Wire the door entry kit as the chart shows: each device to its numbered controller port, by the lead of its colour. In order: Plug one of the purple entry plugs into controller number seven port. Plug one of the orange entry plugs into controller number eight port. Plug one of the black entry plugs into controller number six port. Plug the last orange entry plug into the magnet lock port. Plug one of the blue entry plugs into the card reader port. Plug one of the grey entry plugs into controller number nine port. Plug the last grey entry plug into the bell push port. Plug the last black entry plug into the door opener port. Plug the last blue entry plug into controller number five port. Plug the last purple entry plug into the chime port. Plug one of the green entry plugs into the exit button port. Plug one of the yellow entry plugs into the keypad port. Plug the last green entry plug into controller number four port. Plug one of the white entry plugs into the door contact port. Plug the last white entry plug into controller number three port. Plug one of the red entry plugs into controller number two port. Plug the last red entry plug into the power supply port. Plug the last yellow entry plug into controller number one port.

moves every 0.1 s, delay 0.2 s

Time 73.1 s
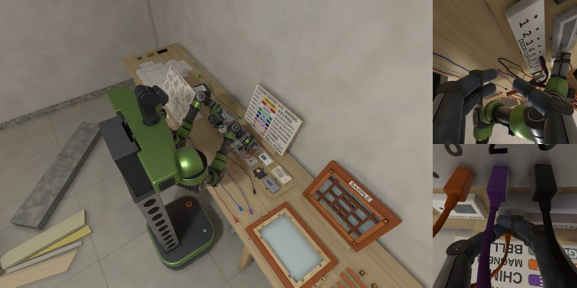C551 R566819502557580520449515585000t500495642i512497643m488515647e492795428 L504795528527577442596472506022t500520645i512481646m488481647e430804501

R500508499
hold
hold
R500504499
R499501498
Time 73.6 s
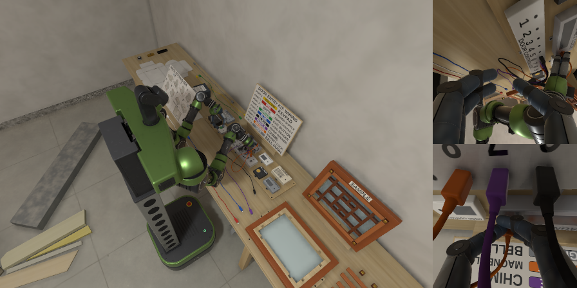C551 R566820502557580520449515585000t500495642i512497643m488515647e492795428 L504795528527577442596472506022t500520645i512481646m488481647e430804501

R499498498
R498496498
R498496498
Rt500518490i500489493m500478490
Rt500514493i500492496m500481492
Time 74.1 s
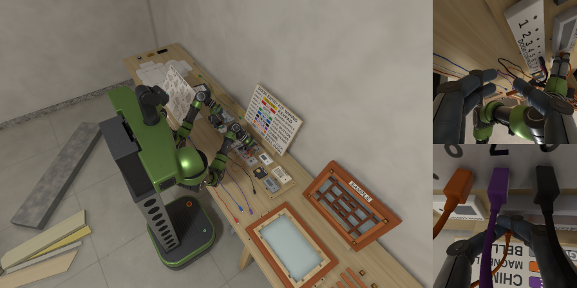C551 R566819502556580519449515585000t500495642i512497643m488516647e492795428 L504795528527577442596472506022t500520645i512481646m488481647e430804501

Rt500517491i500490494m500479491
Rt500519489i500488493m500477490
Rt500521488i500487492m500476489
Rt500518490i500490494m500478491
